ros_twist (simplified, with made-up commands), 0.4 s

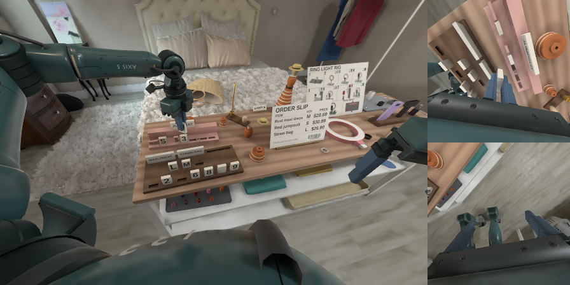R 338 -243 903, 0 0 -100, 0 -100 0, 110. L 495 264 802, 0 0 -100, 99 -17 0, 10. Base. Head 17 44. Camera 108 24 1143, 69 21 -70, 29 -96 0

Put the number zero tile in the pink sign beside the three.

right_twist: {linear: {x: 0.000, y: 0.000, z: 0.000}, angular: {x: 0.00, y: 0.00, z: 0.00}}
right_gripper: {position: 0.110}
left_twist: {linear: {x: 0.107, y: -0.020, z: -0.047}, angular: {x: -0.01, y: 0.00, z: 1.34}}
left_gripper: {position: 0.000}
cmd_vel: {linear: {x: 0.000, y: 0.000}, angular: {z: 0.000}}
head: {pan: 0.00, tilt: 0.00}
